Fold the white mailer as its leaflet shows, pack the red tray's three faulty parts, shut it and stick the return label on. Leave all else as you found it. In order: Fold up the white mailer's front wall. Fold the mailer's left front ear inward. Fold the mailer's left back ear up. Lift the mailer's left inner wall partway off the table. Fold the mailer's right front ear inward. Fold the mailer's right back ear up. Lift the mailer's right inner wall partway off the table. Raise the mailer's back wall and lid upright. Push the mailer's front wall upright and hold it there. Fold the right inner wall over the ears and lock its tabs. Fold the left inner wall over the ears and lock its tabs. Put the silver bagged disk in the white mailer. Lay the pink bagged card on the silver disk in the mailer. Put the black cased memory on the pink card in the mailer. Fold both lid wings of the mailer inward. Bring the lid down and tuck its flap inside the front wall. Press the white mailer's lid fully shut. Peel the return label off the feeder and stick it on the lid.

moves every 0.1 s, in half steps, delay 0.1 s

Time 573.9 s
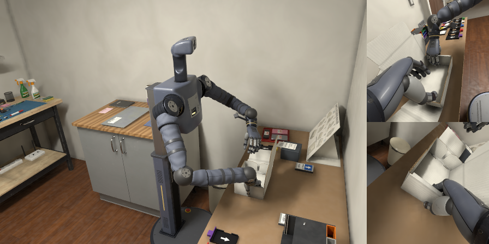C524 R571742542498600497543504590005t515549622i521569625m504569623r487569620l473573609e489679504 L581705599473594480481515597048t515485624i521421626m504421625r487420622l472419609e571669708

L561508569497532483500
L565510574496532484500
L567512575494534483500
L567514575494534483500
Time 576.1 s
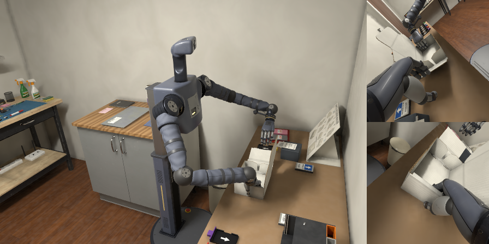C524 R571742542498600497543504590005t515549623i521569624m504569623r488569620l473573609e489679504 L615718637491598482542520589048t515485624i521421626m504421625r487420622l472419609e572663712

L496538479
L487494467
L483466460
L482460459
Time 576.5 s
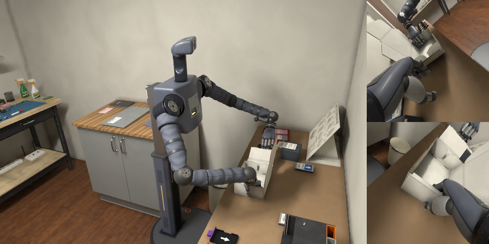C524 R571742542498600497543504590005t515549623i521569624m504569623r488569620l473573609e489679504 L614726633491598482543520588048t515485624i521421626m504421625r487420622l472419609e572668708

L480466455
L477474449503500500500e511496492
Re503496497 L475484446
L475490443
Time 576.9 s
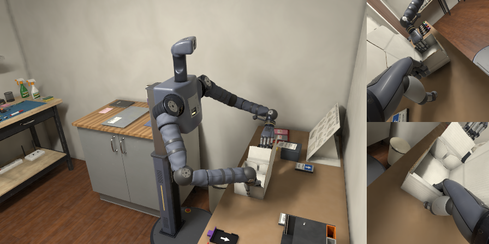C524 R571742542498600497543504590005t515549623i521568624m504569623r488569620l473573609e489679504 L610720625491598483543519588048t515485624i521421626m504421625r487420622l472419609e574667707

L475494443496500501500
L476494448492500503500
L476496451489500506500m499500500
L476500451487500507500
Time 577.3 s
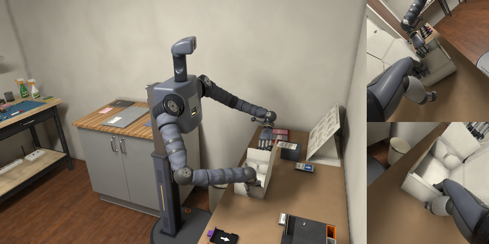C524 R571742542498600497543504590005t515549623i520568624m504569623r488569620l473573609e490678503 L604717611490598481542521588048t515485624i521421626m504421625r487420622l472419609e575670702

L479506453486500506500
L482512456487500504500
L483516460490500504500m500499500
L484520465492500506500
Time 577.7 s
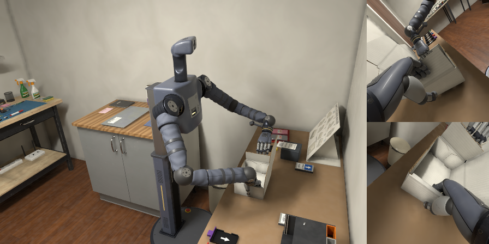C524 R571742542498600497543504590005t515549623i520568624m504569623r488568620l473573609e490678503 L600718602486595472542531586047t515485624i521421626m504422625r487420622l472419609e573675697

L486526472493500504500i501497500
L490532479494500503500i501495500m501498500
L492534483496500501500i501494500
L492534483
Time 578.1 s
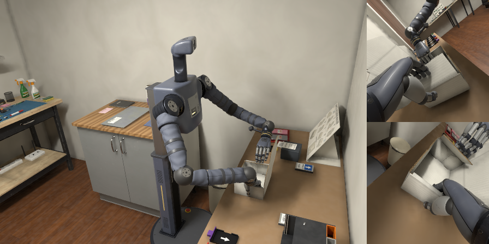C524 R571742542498600497543504590005t515549623i520568624m504569623r488568620l473573609e490678503 L596723595483593466540538583047t515485624i521424625m504422625r487420622l472419609e571679693

L493532487511500494500m500497501
L496530490524500490500i500501500
L497530492525500489500
L499532493518500490500m500499501
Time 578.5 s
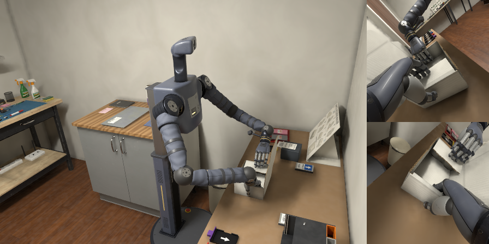C524 R571742542498600497543504590005t515549623i520568624m504569623r488568620l473573609e490678503 L595729593486595473541531586050t515485624i521419625m504420625r487420622l472419609e572681690

L497534494517500492500m500500501e513496487
L499534496517500492500t500496500m500499500r500505500l500503500
L500526497514500494500t500495500m500500499l500504500
L503514500508500497500r500506500l500504500
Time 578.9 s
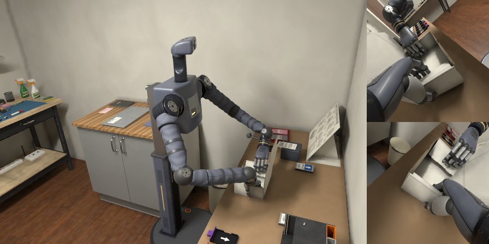C524 R571742542498600497543504590005t515549623i520568624m504569623r488568620l473573609e490678503 L594736592493599486543516589050t515484624i521420625m504419626r487421622l472419609e574680687

L503510503506500497500t500495499i499503500m500502499r500501500
L501512504506500497500t500494499m500503500r500502500
L503510503506500497500t500495499i500504500m500503500l500501500
L504508504506500497500t500495500m500503500l500502500
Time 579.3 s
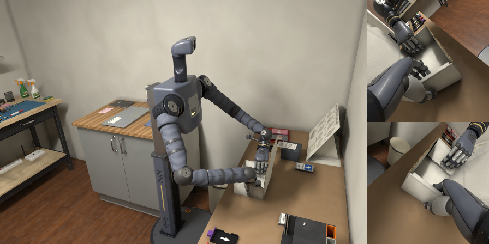C524 R571742542498600497543504590005t515549623i520568624m504569623r488568620l473573609e490678503 L595739593495599491543510590043t515479624i521422625m504420625r487425622l472423609e575680685

L503506506504500499500t500495500i500504500m500503500r500502499
L503504506504500499500t500494500i500505500m500503500r500503499l500502500
L504504504506500497500t500493499i500506500m500504500l500503500
L504502504506500497500t500493499i500507499m500504500l500503500
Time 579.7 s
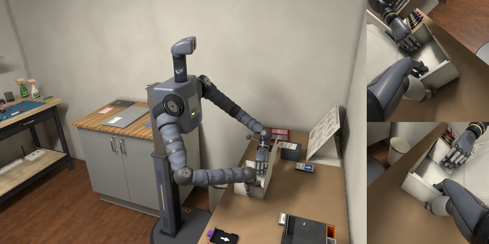C524 R571742542498600497543504590005t515549623i520568624m504569623r488568620l473573609e490678503 L595740594497600495544506590035t515474624i521425625m504424625r487426621l472425609e575679685

L503500506504500499500t500492499i500508499m500504500r500502500l500504500
L503500506504500499500t500492498i500509498m500504499r500501500
L504500507504500499500t501491498i500510498m500505499l500503500
L504500507504500499500t501491497i499511498m500506499r500501500l500503500
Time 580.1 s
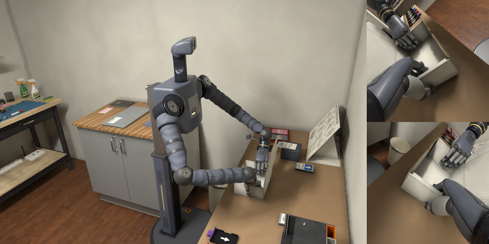C524 R571742542498600497543504590005t515549623i520568624m504569623r488568620l473573609e490678503 L596740595499600498544503590025t515469623i521429625m504427625r487428621l472429609e576679685

Lt501491497
Lt501490497i499513497m500506499
Lt501489497i500514497m500507499r500502500
Lt501488496m500507498
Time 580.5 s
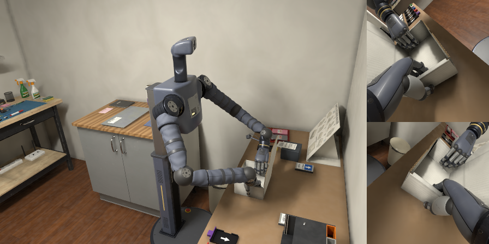C524 R571742542498600497543504590005t515549623i520568624m504569623r488568620l473573609e490678503 L596740595499600500544501590022t516467623i521429625m504429625r487429621l472432609e576678685

Lt501487495i500514496
Lt501485495i499515496m500507498r500502500
Lr500503500
Lt502484494i499515496m500507498
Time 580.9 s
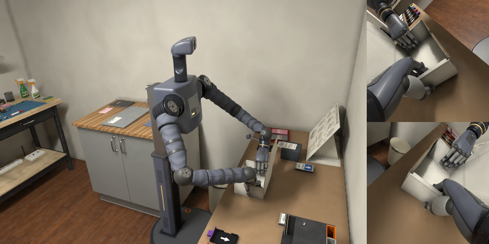C524 R571742542498600497542504590005t515549623i520568624m504569623r488568620l473573609e490678503 L596740595499600500544501590021t515466623i521430625m504430625r487430621l472432609e576678685

Rt501511495r499498500 Lt502483494i500516496r501503499
Lt502480493i500518495m500509498r501504499l500502500
L504502504499500501500
L504502504490500504500t502478491i499519494m500510497l501502500
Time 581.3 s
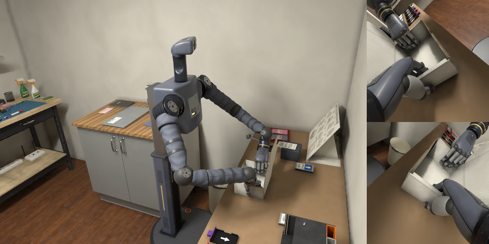C524 R571742542498600497542504590005t515549623i520569624m504569623r487569620l473573609e490678503 L596740595499600499544501590019t516466623i521432625m504431625r488431621l472433609e576678685

L504500504483500508500t502477491i499519494l501502500
L503500503480500511500
L503500500479502510500m501507498r500502500l500502500
L500500497479502510500i499514495l500502500
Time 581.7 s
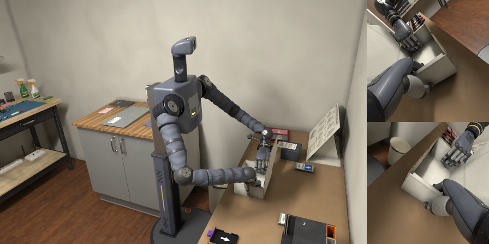C524 R571742542498600497542504590005t515548623i520568624m504568623r487568620l473573609e490678503 L597740597493599488544514589005t515459621i521439624m504438623r488434621l473435609e574680687

L500500494483500508500m500504499r500502500l500503500
L500498494490500504500t502483493i499513496m500504499r500502500
hold
Lr500502500l500503499
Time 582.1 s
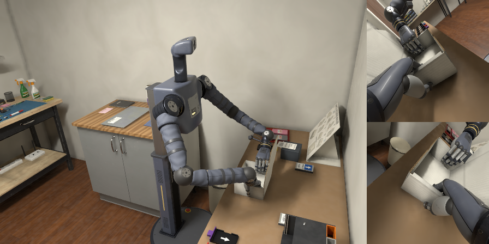C524 R571742542498600497543504590005t515548623i520568624m504568623r487568620l473573609e489678503 L597741596489597479544524587004t515459622i520441624m504439623r488437621l473436610e572681688

Lt503481492
Lr500502500
hold
Lt502482492i500512495m500504498r500502500l501501500
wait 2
R501500499500500500500 Lr500502499
hold
R500502500
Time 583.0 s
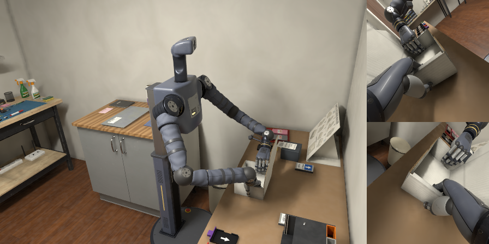C524 R571742542498600497543504590005t515548623i520568624m504568623r487568620l473573609e489678503 L597740596489597479544524587004t516459622i521441624m504439624r488439621l473436609e572681688

Rr500498499
Ri501493498
R500500500
hold
hold
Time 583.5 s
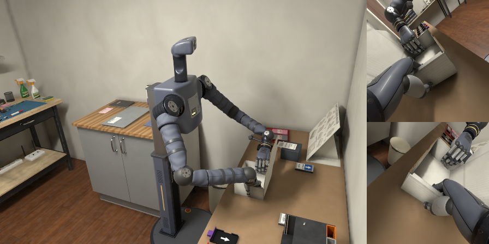C524 R571742542498600497543504590005t515548623i521568624m504568623r487568620l473573609e489678503 L597740596489597479544524587004t516459622i521441624m504440623r488439621l473436609e572681688

Lt502483493
Rt501511496m500498499
Rt500505498i500497499m500499499r500499500 L499502499508498497500t502487495i499510496l500501500
Rt500500499i500501500m500501500r500501500 L497508497523498489500t501488496i499509496m500503498
R500498506t500499500i500502500m500502500r500502500l500502500 L499510496531500483500t501489496r500501500
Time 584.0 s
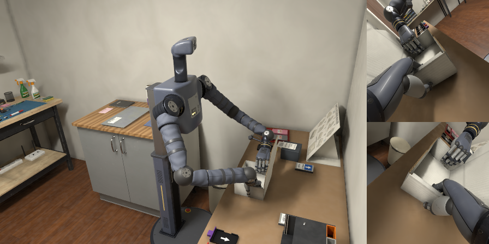C524 R571742542498600497543504590005t515548623i521568624m504568623r487568620l473573609e489678503 L597741596490598481544521587004t516459622i521441624m504440623r488439621l473436609e573681687

R501496510499500501500t500498500i500503500m500503500r500503500l500504500 L499514496534500483500t501490497i500508497
R504490510t500497500i500504500m500504500r500504500l500505500 L500514500525500489500m500502499l499501500
R507484510t501484500i500511501m500510501r500510501l500507500 Lt501491497i500507498
R506470508t501475499m500510502l500507500 L501512504504500499500t501489496i500508498m500503500
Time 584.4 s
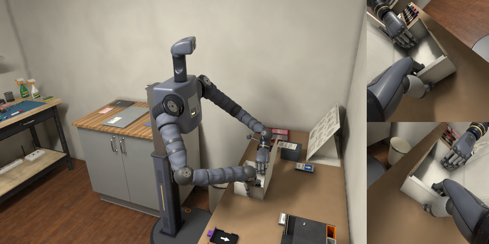C524 R571741543497600496543505590015t514542624i522571624m504571623r487571620l473576609e490678503 L597741595501600502545498589005t516460622i521441624m504440622r488440621l473437609e577678684

R504454507t501474499i500505501m500506502r500505501l500503500 L501512504i500507498m500502500l500501500
R504440501t500487500i500499500m500500501r500499500l500498500 Lr500501500
R503430500t500494500i499500500m500500501r501500500l500499500 Lm500503499l500501500
R501428504503504503500t500491501i499509500m500509500r500509500l500509500 Ll500501500
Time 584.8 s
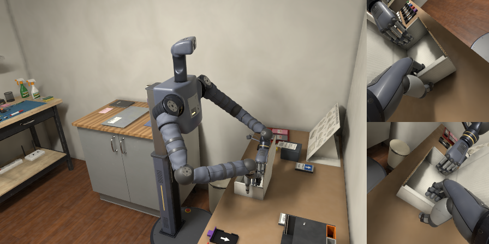C524 R572731545498600496543505590048t515516624i522579625m504580625r487578621l473581609e491676501 L597741595502600503545497589005t516461622i521441624m504440623r488440621l473438609e577678684

R500432511507510504500t500483500i500517500m500517500r500516500l500513498
R499450518513520507500i500513500m500513500r500515500
R497472525517526511500t500491500l500506498
R496486530518528513500
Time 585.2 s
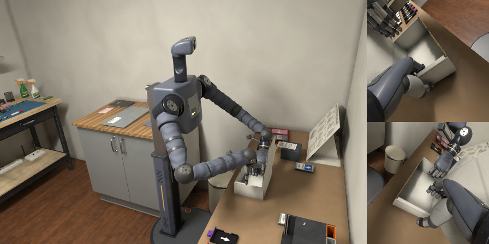C524 R572717547495600501550501587076t515502624i521593625m504594625r487592621l473590609e491672498 L597741595502600503545497589004t516461623i521441624m504440623r488440621l473439609e577678684

R497490531518530513500
R496494530518530513500
R494494531520530511500
R496494530518530510500
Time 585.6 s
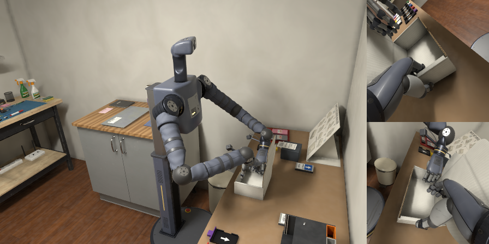C524 R570714555487598517568496574080t515499624i521594625m504594625r487595621l473594607e488675500 L597741595502600503545497589004t516461623i521441624m504440623r488440621l473439609e577678684

R496494530518530510500
R496494530518530513500
R496494533518530513500
R496494535520528511500 Lr500502499l500501500
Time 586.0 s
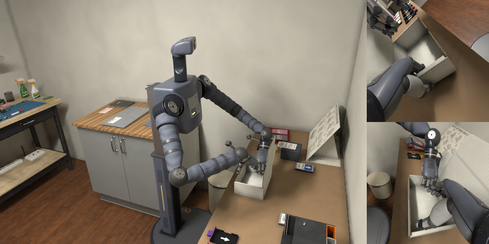C524 R569713561486594532581493558080t515499624i521594625m504594625r487595621l473595607e484678501 L597741595502600503545497589004t516461623i521441624m504440623r488440621l473439609e577678684

R497494537521528510500
R499496538523528508500
R501498541523528508500
R504500547524526507500
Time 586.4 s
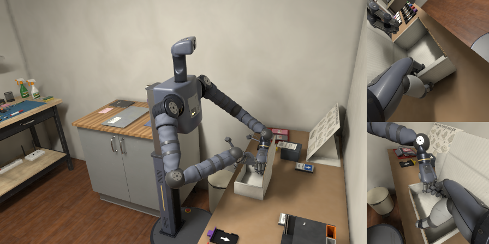C524 R568711569487586549592493537080t515499624i521594625m504594625r487595621l473595607e479682504 L597741595502600503545497589004t516461623i521441624m504440623r488440621l473440609e577678684

R507500552525524506500
R509500557527524507500
R511502557528524506500
R510504558528524503500
